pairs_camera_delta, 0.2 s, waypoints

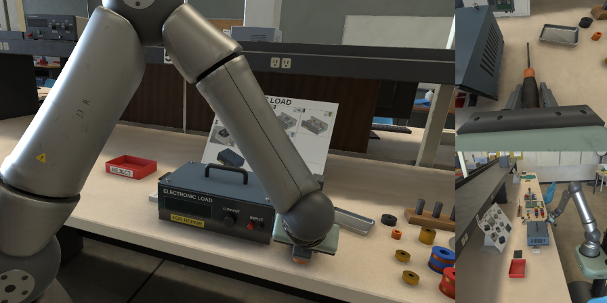R 162 196 631, 20 47 86, 94 15 -30, 38. Base. Camera 388, 6 -95 -30

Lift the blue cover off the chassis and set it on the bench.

position x=+0 y=-1 z=+0 rotation rx=-0.3 ry=-0.4 rz=+0.3 | base forward=+1 left=+0 turn_left=+0.0
